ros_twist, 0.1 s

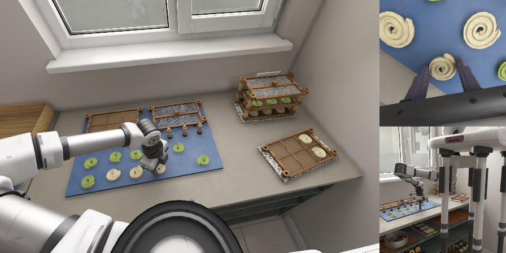R 565 54 784, 0 0 -100, 83 -55 0, 46. Base. Head -10 50. Camera 246 -13 1401, 63 -11 -77, -18 -98 0

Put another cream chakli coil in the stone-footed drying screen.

twist: {linear: {x: -0.003, y: -0.004, z: 0.038}, angular: {x: 0.00, y: 0.00, z: 0.00}}
gripper: {position: 0.044}
cmd_vel: {linear: {x: 0.000, y: 0.000}, angular: {z: 0.00}}
head: {pan: 0.00, tilt: 0.00}
